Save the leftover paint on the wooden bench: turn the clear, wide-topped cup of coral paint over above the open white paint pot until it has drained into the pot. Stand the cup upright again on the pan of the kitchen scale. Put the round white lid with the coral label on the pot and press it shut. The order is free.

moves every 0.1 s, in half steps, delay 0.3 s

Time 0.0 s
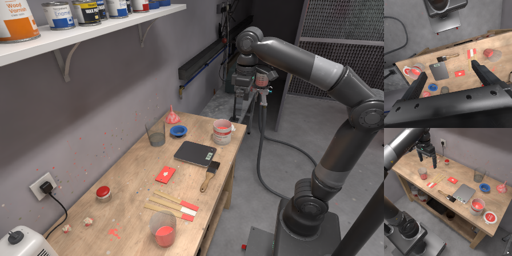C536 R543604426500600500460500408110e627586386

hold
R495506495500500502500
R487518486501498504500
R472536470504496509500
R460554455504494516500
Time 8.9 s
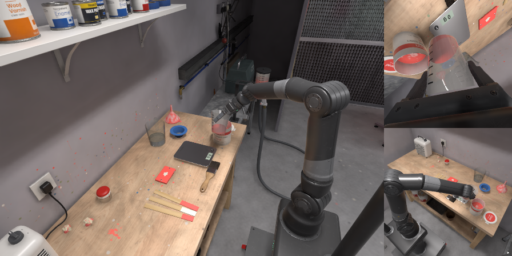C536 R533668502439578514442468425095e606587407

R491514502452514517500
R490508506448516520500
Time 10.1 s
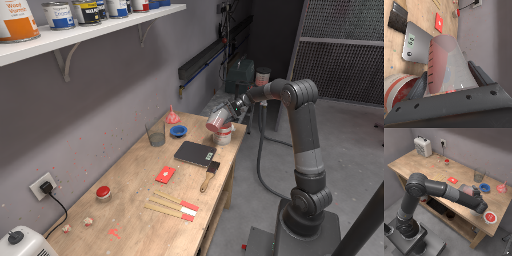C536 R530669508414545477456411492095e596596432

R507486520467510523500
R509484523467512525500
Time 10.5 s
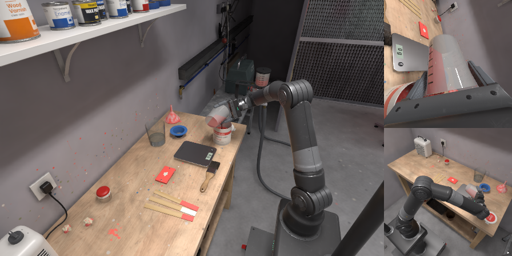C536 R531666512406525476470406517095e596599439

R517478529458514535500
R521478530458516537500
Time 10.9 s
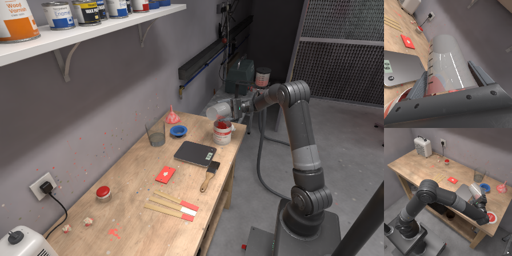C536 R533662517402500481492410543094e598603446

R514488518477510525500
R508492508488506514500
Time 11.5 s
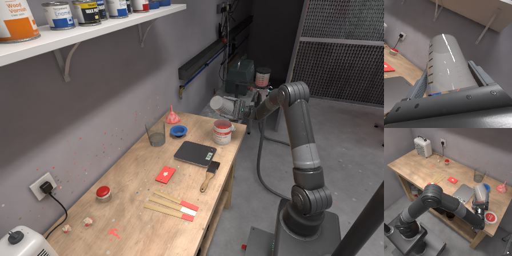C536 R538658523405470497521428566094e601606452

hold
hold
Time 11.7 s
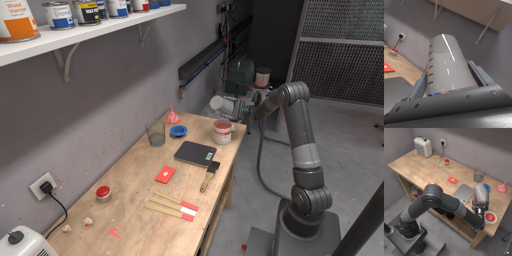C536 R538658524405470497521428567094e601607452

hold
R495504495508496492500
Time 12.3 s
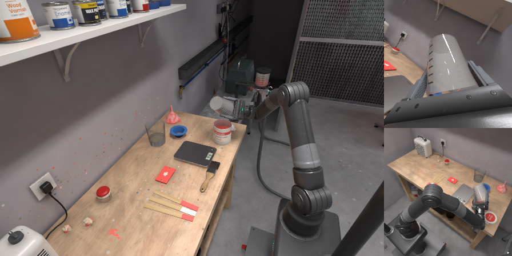C536 R537659522403475493515424563094e601606451

R477526461553482453500
R481526460557480454500
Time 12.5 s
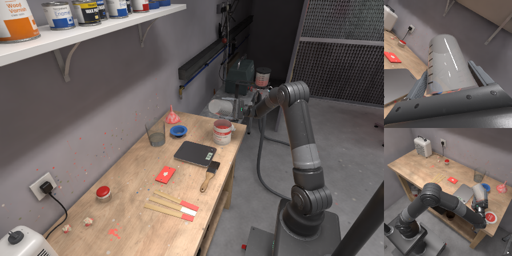C536 R535660520402484488507417556094e600605450

R484526463558480457500
R484522465562482460500
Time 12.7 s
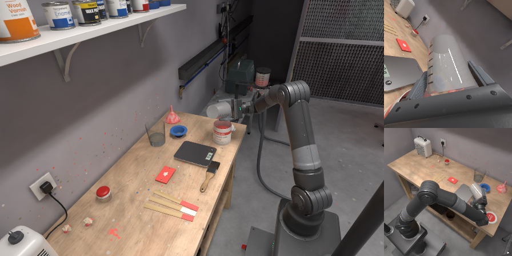C536 R533663516402503481489409541094e599603447

R476516465563482464500
R461518466564482468500
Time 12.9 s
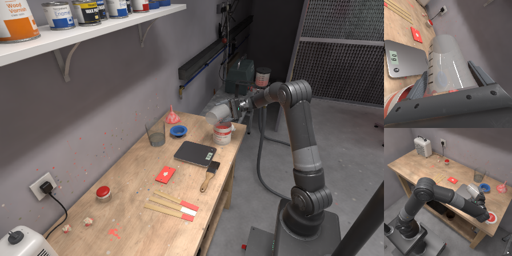C536 R531666513405522476473406520094e597601442

R442522467567482471500
R432526468568482474500
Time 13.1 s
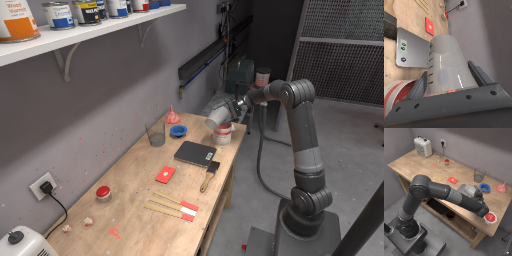C536 R528668508413544478457410492094e596596433

R427524471568484474500
R427526471568484476500
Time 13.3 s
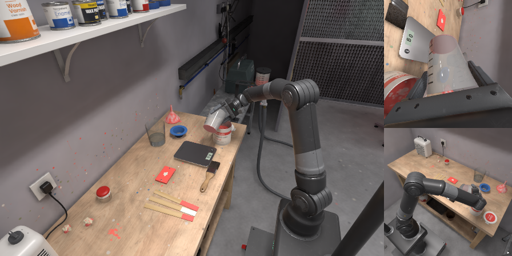C536 R523671505419557484449420469094e596594426

R427524471568482476500
R428528474566484475500
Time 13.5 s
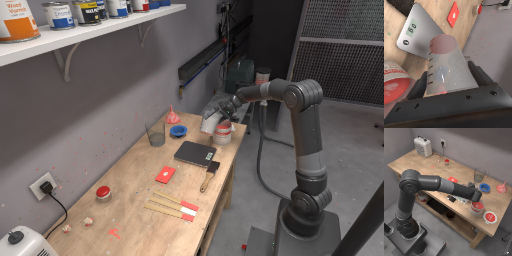C536 R517673503424565491446430453094e596593423

R430536476564484477500
R435558478559486480500
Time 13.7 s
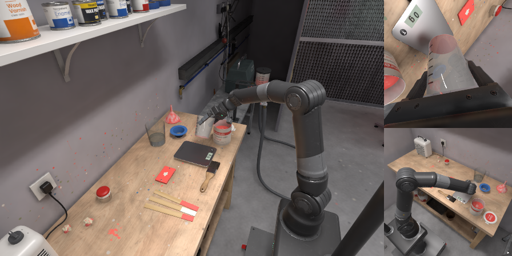C536 R510675500430572503444449435094e595591418

R449580483548488483500
R470584488529494491500
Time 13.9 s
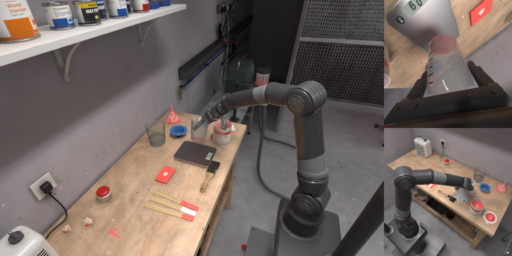C536 R501679497438576519446476420094e593591413

R489574495512498495500
R500552500502500499500
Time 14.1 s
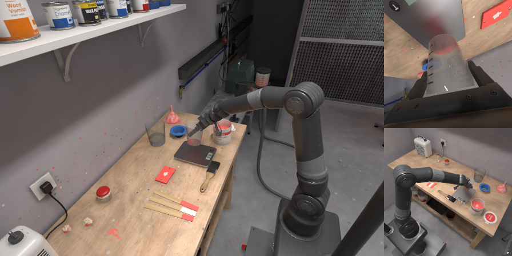C536 R496685495441575528448491415094e591591413

R500536500
R501518502
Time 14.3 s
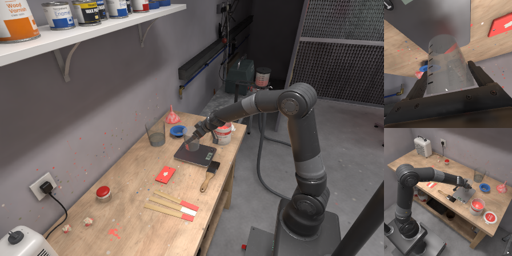C536 R494695494442574534449500414094e586593416

R498510500500500500516
hold
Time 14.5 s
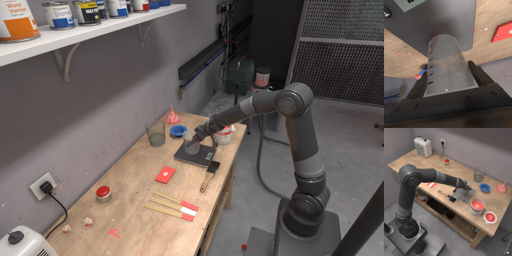C536 R494698494443575534450500414094e586594418

hold
hold
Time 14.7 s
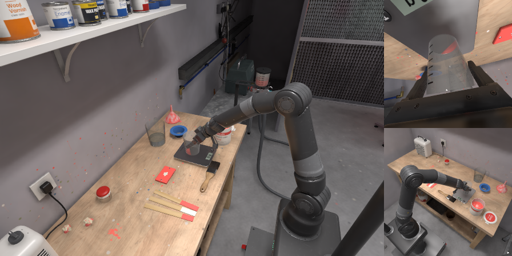C536 R494700494442575534450500414094e586594420

hold
hold
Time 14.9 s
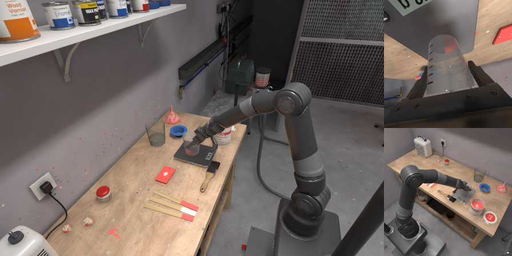C536 R493700494442575534450500414094e586594420

hold
hold
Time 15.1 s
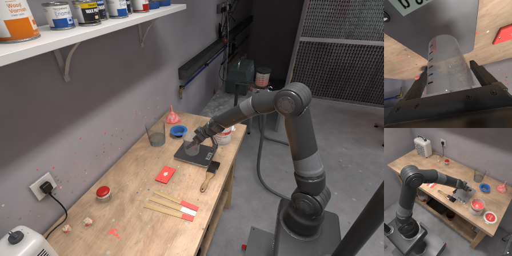C536 R493700494443575534450500414110e586594420

R512486495
R524470487
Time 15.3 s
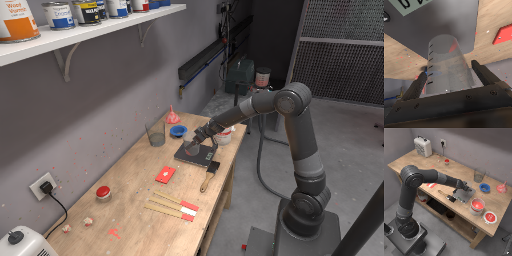C536 R493700494443575534450500414110e586594420

R541446475
R557430469500500500460
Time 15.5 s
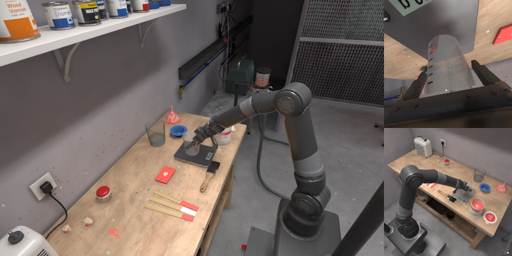C536 R494700494443575534450500414110e586594420

R577416474499500498460
R587418489496500493460
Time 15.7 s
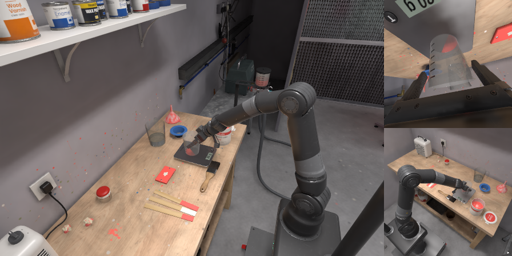C536 R498695492442575534450500414110e590592414

R595440526492498484500
R595464565487496476460
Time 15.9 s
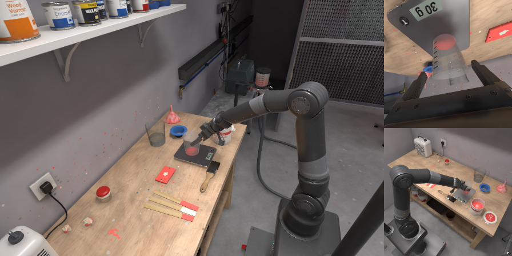C536 R503688489442574534450500414110e594590410

R592488593486496472464
R590498603484496471500
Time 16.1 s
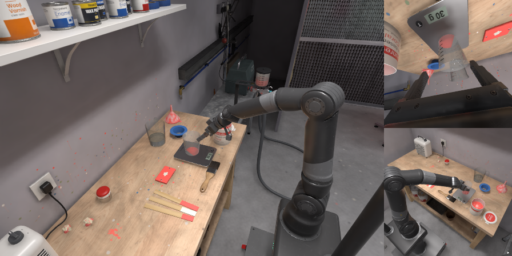C536 R512680488444577532450500413099e602587404

R587504606485496469500
R585502606485496469500
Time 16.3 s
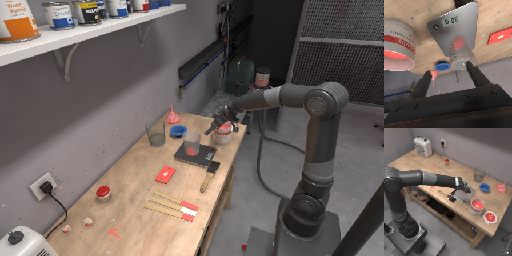C536 R521677496451583528451500413081e604587403

R583502603487496470500
R585502604486496472500
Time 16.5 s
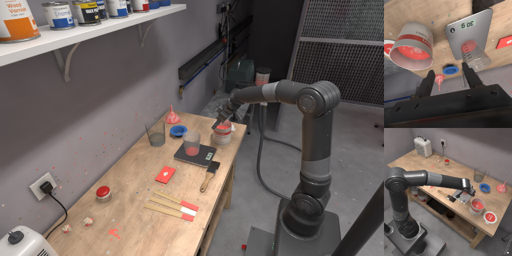C536 R531678506459588522453500412063e600588408

R585508606486496472500
R583518603486496472500e454556600
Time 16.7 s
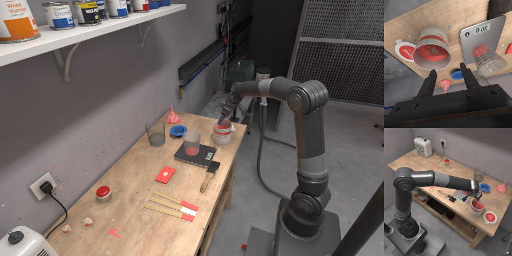C536 R539678517468593517454501411058e596591416

R579542596486496472500
R571564586490496475500
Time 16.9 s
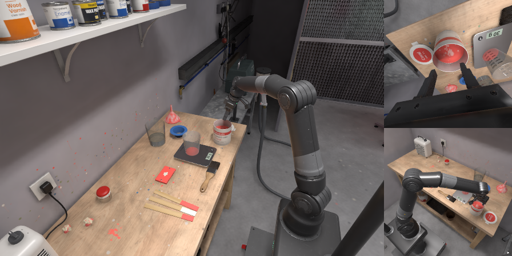C536 R548678527477597512456501410058e591594425

R555592567492496482500
R539608549495498486500
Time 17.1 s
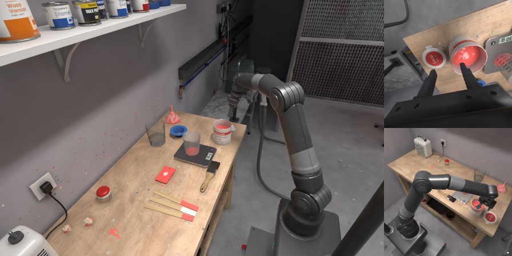C536 R556680538487599506457500410058e587600435

R522616528496500493500
R509610513499500496500
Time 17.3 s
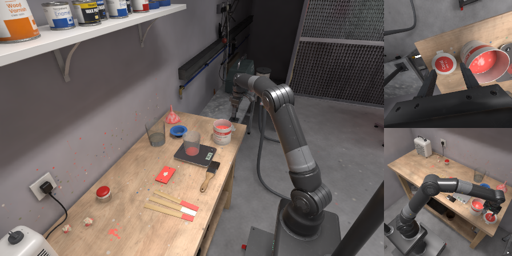C536 R565690547496600502459500409058e583610449

R501584504
R498556501
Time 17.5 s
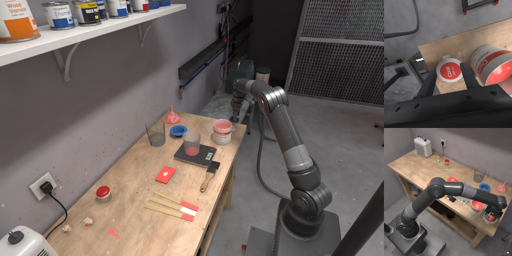C536 R567699550499600500459500409058e582612452

R502526500
hold
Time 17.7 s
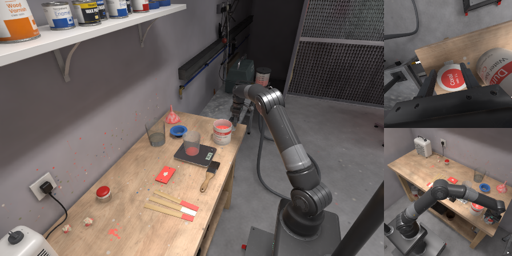C536 R567712551500600500459500409058e580618457

hold
hold
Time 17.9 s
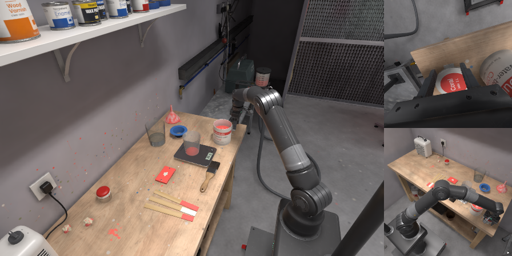C536 R568716551500600500459500409058e579619458

hold
hold
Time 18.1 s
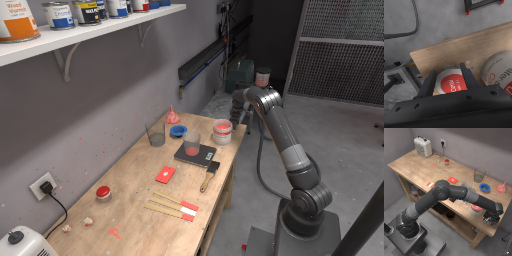C536 R568716551500600500459500409058e579619458

R498502500500500500480
R498506500
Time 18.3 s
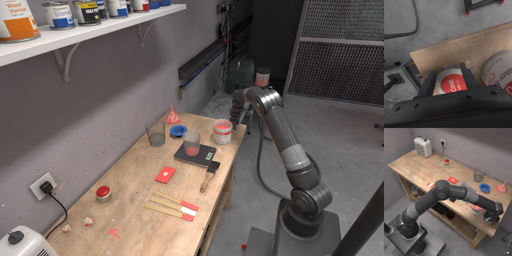C536 R568715551500600500459500409058e579619458

R498510500
R500510500
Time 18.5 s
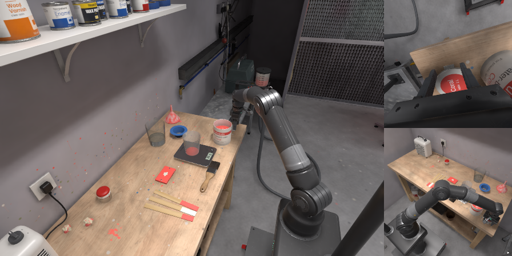C536 R568716551500600500459500409058e579619458

R498512500
R498512500
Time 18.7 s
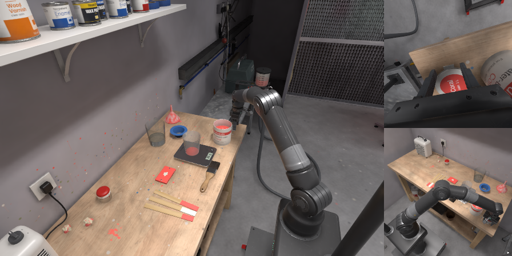C536 R567716551500600500459500409058e579619458

R498512500
R500510500
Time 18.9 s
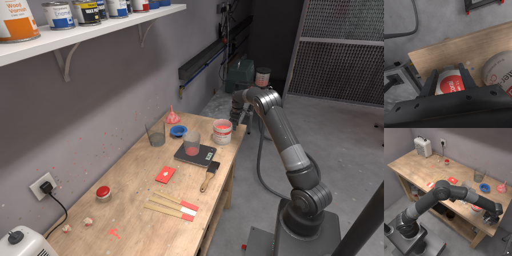C536 R567718551500600500459500409042e579619459

R500512498
R500512498
